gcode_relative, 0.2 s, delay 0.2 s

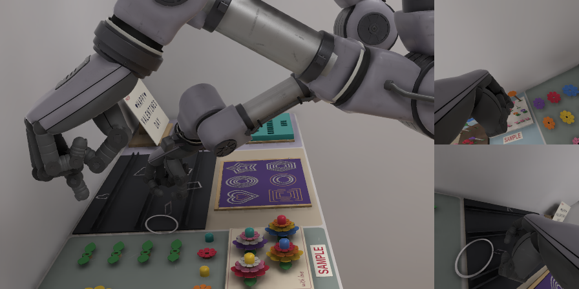R 303 -288 35, 0 0 -100, 60 -80 0, 9, tips 15 29 109, 22 64 110, 5 44 74, -11 41 66, -27 37 60. L 394 281 283, 0 0 -100, -100 0 0, 0, tips 21 -44 80, 20 -47 125, 5 -44 74, -11 -40 66, -27 -37 59. Base. Camera 315 870 500, -9 -95 -30, -99 12 -7

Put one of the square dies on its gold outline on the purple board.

T1 G91 G1 X0.2 Y-0.9 Z-2.9 A-0.1 B0.4 C-0.6 S3.7
T1 M100 (thumb) 0.9 4.6 -1.9
T1 M100 (index) 0.3 -3.6 -2.0
T1 M100 (middle) 0.0 0.0 -1.1
